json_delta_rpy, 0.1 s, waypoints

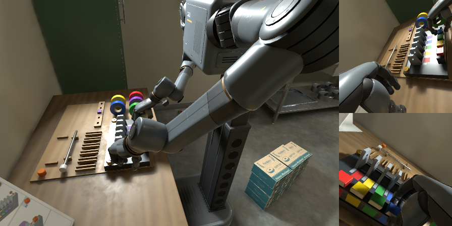R 338 -48 91, 5 4 -100, 99 -11 4, 25, tips 15 26 123, 25 66 125, 6 68 124, -14 43 56. L 418 280 182, 0 0 -100, -66 75 0, 32, tips 17 -22 123, 26 -71 125, 6 -72 125, -13 -41 67. Base. Camera 394 718 673, -20 -80 -56, -97 23 2

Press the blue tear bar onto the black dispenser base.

{"right": {"position": {"x": 0.7, "y": 0.2, "z": 7.1}, "grip": 0.41, "thumb": {"thumb_x": 0.5, "thumb_y": -7.3, "thumb_z": 0.0}, "index": {"index_x": 0.9, "index_y": 8.2, "index_z": 0.0}, "middle": {"middle_x": 0.0, "middle_y": 7.9, "middle_z": 0.0}, "ring": {"ring_x": 0.0, "ring_y": -2.7, "ring_z": 6.8}}, "left": {"position": {"x": 0.8, "y": -0.4, "z": 0.1}, "rotation": {"roll": 0.2, "pitch": -0.1, "yaw": 0.2}, "thumb": {"thumb_x": -0.2, "thumb_y": 0.6, "thumb_z": 0.0}, "index": {"index_x": -0.1, "index_y": -0.5, "index_z": 0.0}, "middle": {"middle_x": 0.0, "middle_y": 0.1, "middle_z": 0.0}, "ring": {"ring_x": 0.0, "ring_y": 0.0, "ring_z": 0.1}}}
